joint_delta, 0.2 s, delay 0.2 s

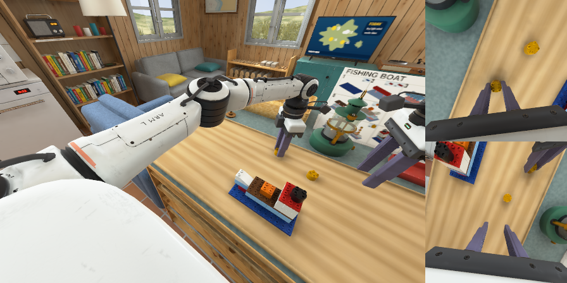R joints 106 22 -100 64 -74 92 -59, 572 -149 114, -1 2 -100, 98 17 0, 46. L joints 94 1 -102 33 104 -84 -28, 633 77 26, 3 -4 -100, -86 -51 0, 30. Torso joints 275. Base. Camera 138 50 432, 61 45 -65, 59 -80 0

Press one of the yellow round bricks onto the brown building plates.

R493486494458488501464500 L500500500500500500500485 B500500500
